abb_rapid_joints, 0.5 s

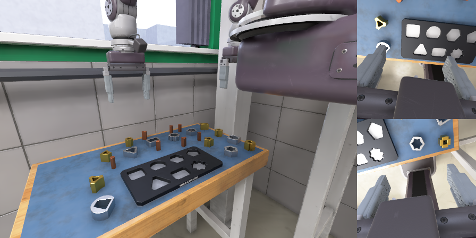R joints -26 18 20 118 0 24 26, 346 -59 1079, 0 1 -100, 0 -100 -1, 94. L joints 19 29 19 104 0 28 -19, 416 303 1057, 0 1 -100, 0 -100 -1, 94. Torso joints 860. Base. Camera -74 416 1134, 83 -47 -29, -50 -87 -1
T_ROB_R: MoveAbsJ [-25.5,18.2,20.0,118.0,0.0,23.8,25.5], vmax, fine, tool0;
T_ROB_R: g_MoveTo 94.0;
T_ROB_L: MoveAbsJ [18.6,28.8,19.4,103.9,0.0,27.9,-18.6], vmax, fine, tool0;
T_ROB_L: g_MoveTo 94.0;
Set_torso [860.2];
Set_base [0.0,0.0,0.0];

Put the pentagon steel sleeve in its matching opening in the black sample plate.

T_ROB_R: MoveAbsJ [-24.5,17.8,20.3,118.6,0.6,23.2,24.0], vmax, fine, tool0;
T_ROB_L: MoveAbsJ [17.7,28.1,19.6,104.6,-0.5,27.6,-17.2], vmax, fine, tool0;
Set_base [0.5,87.7,4.7];
